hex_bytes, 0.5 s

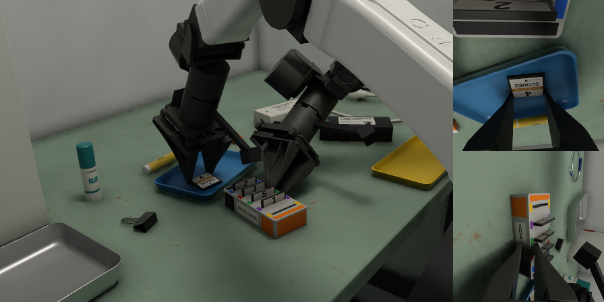R 61 324 619, -61 57 -55, -55 -81 -22, 18. L -61 337 706, -30 90 33, -74 0 -67, 43. Camera 354, -2 39 92, 100 5 0

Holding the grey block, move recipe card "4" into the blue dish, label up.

800800800800800800C3D7FC8028008008008003F1
